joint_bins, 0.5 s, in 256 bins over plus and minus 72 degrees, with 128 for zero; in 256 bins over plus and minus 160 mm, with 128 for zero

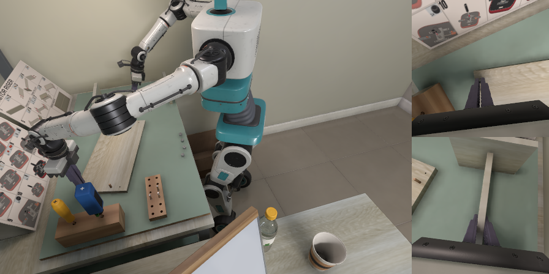R joints 93 20 -127 76 -89 37 30, 596 -104 799, 30 17 -94, 50 -87 0, 16. L joints 90 58 -116 66 101 -67 20, 505 491 825, 0 0 -100, 26 -97 0, 5. Torso joints 381. Base. Camera -105 863 1534, 20 -69 -69, -97 -25 -4

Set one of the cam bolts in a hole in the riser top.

128 128 128 128 128 128 128 0 127 128 128 128 128 129 128 0 128 128 128 128
